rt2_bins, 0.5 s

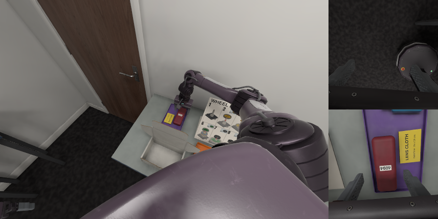R 484 -389 950, -1 0 -100, 80 60 -1, 78. L 353 478 1046, 0 0 -100, 0 -100 0, 110. Base. Head -30 54. Camera 119 -36 1646, 51 -30 -81, -50 -87 0

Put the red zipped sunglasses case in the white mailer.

0 133 128 93 130 127 128 74 128 128 128 128 128 128 0 128 128 128 128 128
